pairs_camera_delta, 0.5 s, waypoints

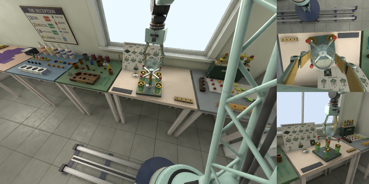R 109 -222 722, 0 66 75, -91 -31 27, 107. Base. Camera 660, 0 -66 -75

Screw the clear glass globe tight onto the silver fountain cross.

position x=+0 y=-1 z=+0 rotation rx=+0.0 ry=+31.8 rz=+35.9 grip=-5 | base forward=+0 left=+0 turn_left=+0.0
